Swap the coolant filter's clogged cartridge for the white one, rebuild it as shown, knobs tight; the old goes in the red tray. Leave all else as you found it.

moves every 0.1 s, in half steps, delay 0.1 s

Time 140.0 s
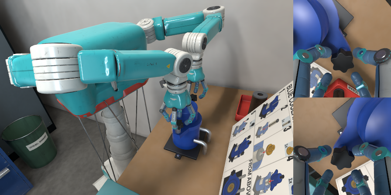C532 R516601365500600500599500486047t500470623i530500623m500530623r470500623e455531331 L537599404500600500407500537049t500531623i530500623m500469623r470500623e572540467

R498498499500386500500e500514496 L498496499500384500500
R497496501500386500500 L497496501500384500500
R499496502500386500500 L499496502500384500500
R499498502500386500500e501512498 L499498502501384498500
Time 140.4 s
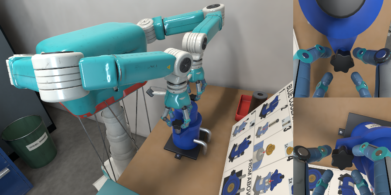C532 R516601365500600500576500565047t500470623i530500623m500530623r470500623e454534330 L537599404500600500411500454048t500531623i530500623m500469623r470500623e572539467

R499498502501386498500 L499498502501384498500
R499498502501384498500 L499496502500384500500
R497498501500386500500e501508498 L499496502500384500500e499492502
R499496502500386500500 L500498500500384500500
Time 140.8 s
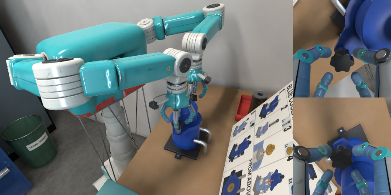C532 R516601365500600501501499600047t500470623i530500623m500530623r470500623e454537329 L537599404500600500477500403048t500531623i530500623m500469623r470500623e572538467

R499496502500386500500 L499498502500384500500
R497498501500386500500e499510497 L497498501500382500500
R497498501498386499500 L497498501501384498500
R499498502501386498500 L497496501501384498500e499492497
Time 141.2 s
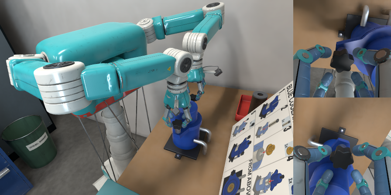C532 R516601365500600500427500568047t500470623i530500623m500530623r470500623e454538329 L537599404500600500559500419048t500531623i530500623m500469623r470500623e572537467

R499502502501386498500 L499496502500384500500
R499506502500392500500e500506500 L499498502500384500500
R499510502500418500500 L499502502500384500500e497492497
R499512502500448500500 L497506501500390500500
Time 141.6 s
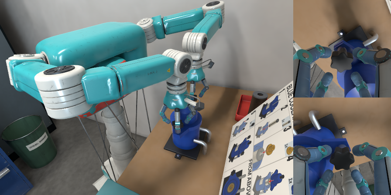C532 R516602365500600500400500495047t500470623i530500623m500530623r470500623e454540329 L537600404500600500600500491048t500531623i530500623m500469623r470500623e572536467

R497508501500476500500 L497510501500418500500
L499514502500448500500
L499508502500476500500
hold
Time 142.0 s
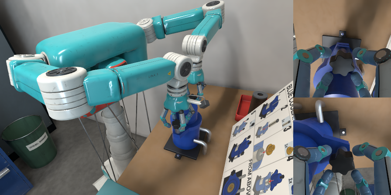C532 R516604365500600500402500479047t500470623i530500623m500530623r470500623e454541329 L537602404500600500590500543048t500531623i530500623m500469623r470500623e572536467

hold
Li498500500r501500500
Rt500508500i491500500m500492500r509500500 Lt500492500i490500500m500508500r509500500
Rt500511500i489500500m500489500r511500500 Lt500489500i488500500m500511500r512500500
